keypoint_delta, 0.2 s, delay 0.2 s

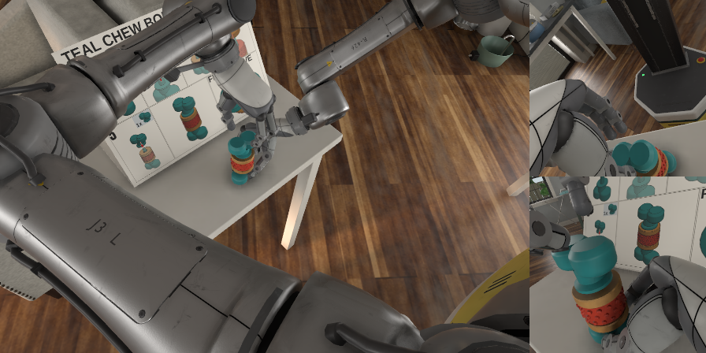R -11 671 455, -37 67 -65, -87 0 50, 12, tips 15 30 134, 17 68 135, 7 48 67, -11 46 60. L -10 535 448, -7 99 8, -90 -10 43, 41, tips 14 -22 134, 26 -78 136, 7 -79 136, -11 -45 63. Base. Camera 691, 5 84 54, 100 -6 0

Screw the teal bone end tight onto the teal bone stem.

R500500500489501505509501494t499508498i501493498m500499501r500499501 L498502501498504442508494556t500503500i500497500m500497500r500502507 B500500500
